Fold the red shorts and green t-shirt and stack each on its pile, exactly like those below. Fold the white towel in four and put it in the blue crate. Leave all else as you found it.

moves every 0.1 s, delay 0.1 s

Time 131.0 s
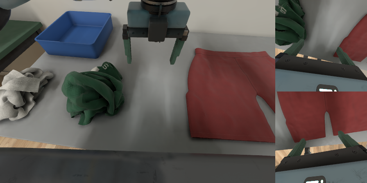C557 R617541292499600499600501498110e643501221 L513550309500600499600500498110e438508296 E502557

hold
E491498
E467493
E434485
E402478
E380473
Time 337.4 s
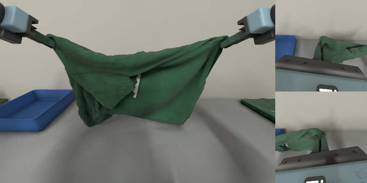C526 R579502352477550583596500527004e617541276 L429502350521550584597500475004e382530264 E500526

R499493489 L500500488
R499491485498501500500 L499500485498499501500
R499491484497501499500 L499500484497499501500
R499491484497501499500 L500500483497499501500
R499491483497501499500e503485495 L500500482497499501500
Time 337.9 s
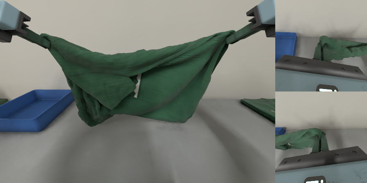C526 R578498345478553582597500526004e617538276 L429502343520553582597500476004e380529262 E500526

R499490481497501499500e507481491 L500500481497499501500
R499489480497501500500e509482489 L500500480496500500500
R500490479496501500500e508482489 L500501479496500500500
R499489478496500499500e507480488 L499500478497499501500
R499490478496501499500e506482488 L499502477496499501500
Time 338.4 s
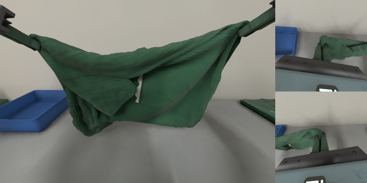C526 R578493334480559579597500524004e620529272 L429503332519559579597500477004e378528259 E500526

R500489476496501499500e505481488 L500500476496499501500
R500489475496501499500e505481487 L500500476496499501500
R500489474496501500500e505480486 L500501475495499501500
R500489473496501500500e505480484 L499502473495499501500
R500489472495501499500e505479482 L499502472496499501500
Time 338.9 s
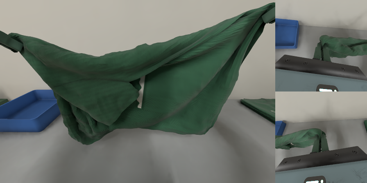C526 R578487321483565574597500522004e623519264 L429503318516565574598500479004e376526256 E500526

R500488468495500499500e503481484 L500502469496500501500
R500487463496500499500e502483485 L500502465496500501500e492492484
R500489463496500499500e504482480 L500505466495500501500e491493482
R500490467495500499500e506481475 L500507468495500501500
R501495477495500500500e504485480 L500509478495500501500
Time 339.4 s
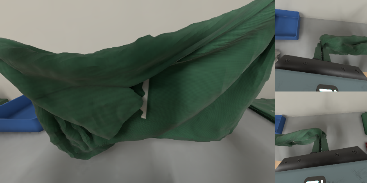C526 R578480302485571569598500522004e626508255 L429504301514571569598500480004e372523248 E500526

R501502490496500500500e503494489 L499510489496500501500
R500516506497500499500e504507501 L500518503497500501500
R499528517497500499500e507516507 L501526513497500501500
R500533523e508519507 L500529519497500500500
R500532525498500500500e507517505 L500529522498500500500
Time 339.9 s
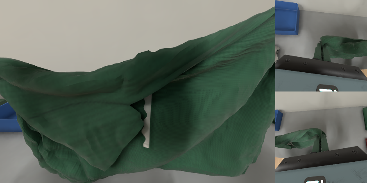C526 R578488302486576564598500522004e628508251 L429515300513576564598500480004e370526246 E500526

R500528526e504516507 L500527523
R500525527e503514507 L500524523
R500524529499500500500 L500522525499500500500
R500523530 L500521527
R500523531499500499500 L500521528499500501500
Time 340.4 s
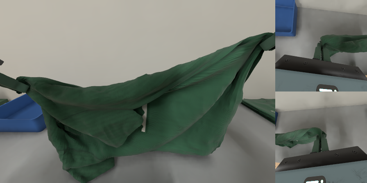C526 R578503317485578561597501522004e631516254 L429529313513577562598500480004e369533247 E500526

R500523531 L500520528
R500523531 L500520528500500500500
R500523530500501500500 L500521528
R500524529499501500500 L500521527499500500500
R500524528e496507508 L500521525
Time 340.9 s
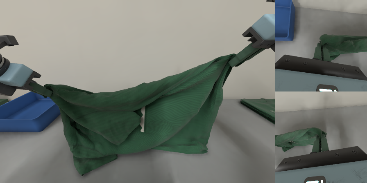C526 R577518336486579560598500522004e628524262 L429542330513579560598500480004e372539254 E500526

R501524527499500500500e496506507 L500521525
R501523526 L500520524499499500500
R500523526499500499500 L500520524
R499523526 L500521524499500501500
R500523526 L500521523
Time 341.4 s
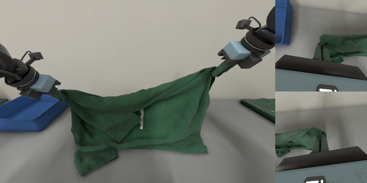C526 R577530349487580558597500522004e626527266 L428552342512580559598500480004e375542258 E500526

R500523524499500500500 L500520522499500500500
R501522522 L500519521
R500522521 L500520520499500500500
R500523520499501500500 L500520519e507502508
R500522518 L500519517e507503508
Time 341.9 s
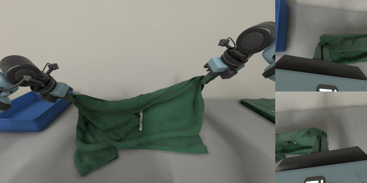C526 R577542362487581557597500522004e621532271 L428563354512581557598500480004e379547264 E500526

R500522516499500499500 L500518515500500501500
R500521514 L500519514499500501500
R500521513499500500500e494505504 L500519513499500500500
R501521512 L500518512499500500500
R500521511 L500518510499500500500
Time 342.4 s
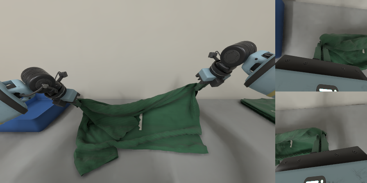C526 R577555371487582555597500522004e617536275 L428574362512582556598500480004e383550268 E500526

R500521510499500500500 L500517509499500500500
R500519509 L499517508
R500517508 L500516507499500500500
R500516507499500499500 L501515506
R500515506 L501513505
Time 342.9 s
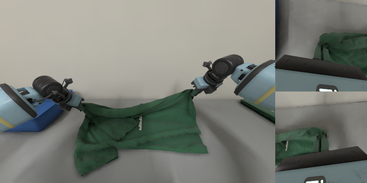C526 R577566376487584554597500523004e614541278 L428584367512583554598499479004e387554271 E500526

R500509504 L499508503
L499502501500500501500
L500499500
hold
hold
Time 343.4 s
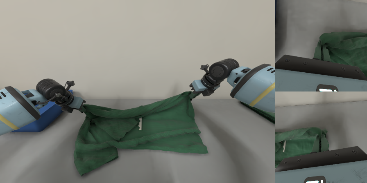C526 R577569377488584553597500523004e613542279 L428586368511583554598500479004e387554271 E500526

E500506
E500527
E500558
E500585
E500596
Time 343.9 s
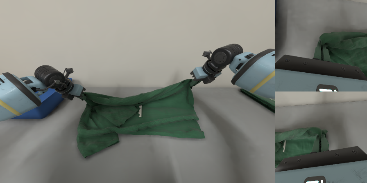C537 R577564379488584553597500523004e613537281 L428581370511583554598500480004e387550273 E500537

E500584
E500555
hold
hold
hold
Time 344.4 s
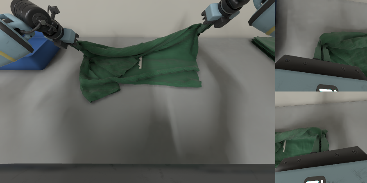C554 R577558383488584553597500523004e613531285 L428575374511583554598500480004e387543277 E500554

hold
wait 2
R500510504 L500504501499500500500
R500520509 L500507502
R500528513 L500510502
R499530513e492510505 L500511502499500500500
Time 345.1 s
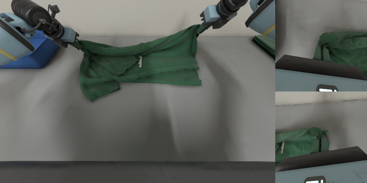C554 R577562385488584553597500523004e612533286 L428577375511584553598500480004e388544278 E500554

R500529512 L500510502
R500523510500500500536 L500508502499500500536
R500513506 L500505501
R500503502
hold
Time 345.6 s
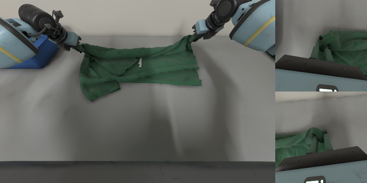C554 R576575391488584553597500523027e607538289 L428581376511585552598500480023e389545278 E500554

L500500500
hold
hold
hold
R500498498 L500498499
R502490492498501500500 L498491499499500500500
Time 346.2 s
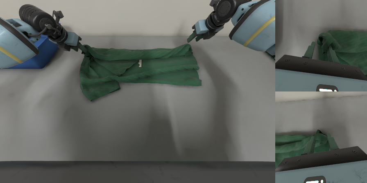C554 R576575391488584553597500523040e607538289 L428581376511585552598500480040e389545279 E500554

R504481486495502499500 L496484498498500501500
R505476480493502499500 L496479495496500501500
R505478475492502499500 L496477494495500501500
R504485471491503498500 L496479493495500501500
R502494467490503498500e511491493 L498483491495500501500
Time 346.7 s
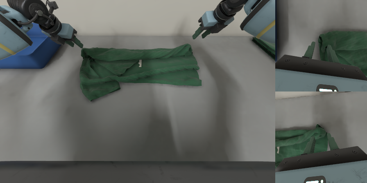C554 R579566382491589545598500520040e611533287 L426573374510588547598500480040e389541280 E500554

R500500464489504499500e512493492 L499490489493499502500
R499503461488504499500e513497490 L500497487492498502497
R498506459487504499500e512499491 L502502484491498502500
R496507459488505500500e512500491 L503503482490498501500
R494511458488505499500 L505504481490498501500
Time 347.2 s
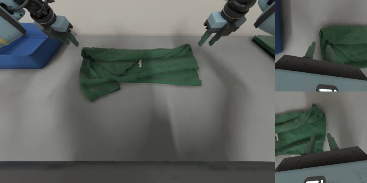C554 R579565362496596527599501512040e618530282 L426568367507593535598500482037e390536281 E500554

R493514458488504499500 L507505480491498502500
R492517460489504500500 L508508479492498502500
R492519463490504500500 L508509480492498501500
R492520468491503499500 L508510482493498501500
R493518473493502499500 L508509485494499501500
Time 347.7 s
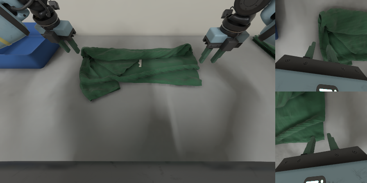C554 R575572340499600507600501504040e624533277 L430571356503598520599500486037e391536281 E500554

R495511485496501500500 L504506491
R498503495
hold
hold
R500504499500500501500e502499498 L501504496499500500500
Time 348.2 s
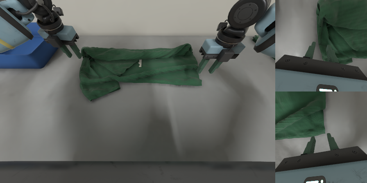C554 R573577332500600500600500502040e626535276 L432574352502599514599500487037e391537281 E500554

R500509498e503501497 L502509492498500499500
R501512497500500502500e504504496 L502514489498500498500
R500515496500500502500 L502517489498500498500
R500517497500500503500 L502519491497500498500
R500518498 L501521493497500498500
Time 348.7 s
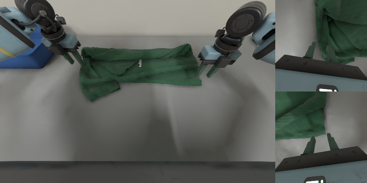C554 R573583330497600500600503502040e627537274 L433580347505599511599497486037e388540279 E500554

R500517499500500502500 L500522496
R500516500500500501500 L500521499499500499500
R500515500 L501519500
R500513500 L501517500
R500510500 L500512500
